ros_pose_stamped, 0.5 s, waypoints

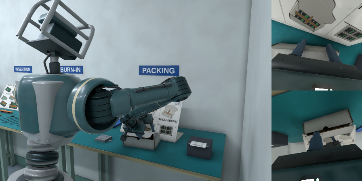R 468 -66 97, 69 14 -71, -21 98 -1, 0. L 648 6 55, 39 -8 -92, 25 -95 19, 65. Base. Camera -351 -694 493, 77 62 -14, 63 -78 -1
right_pose: {position: {x: 0.4683, y: -0.0660, z: 0.0975}, orientation: {x: -0.100, y: 0.918, z: 0.037, w: 0.381}}
right_gripper: {position: 0.0000}
left_pose: {position: {x: 0.6482, y: 0.0063, z: 0.0551}, orientation: {x: 0.969, y: 0.141, z: 0.189, w: 0.069}}
left_gripper: {position: 0.0654}
base: {forward: 0.0000, left: 0.0000, turn_left: 0.000}

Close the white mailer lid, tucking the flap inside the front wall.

right_pose: {position: {x: 0.4743, y: -0.0641, z: 0.1019}, orientation: {x: -0.098, y: 0.917, z: 0.038, w: 0.385}}
left_pose: {position: {x: 0.6306, y: -0.0094, z: 0.0533}, orientation: {x: 0.973, y: 0.119, z: 0.183, w: 0.078}}
left_gripper: {position: 0.0655}
base: {forward: -0.0002, left: -0.0005, turn_left: 0.001}
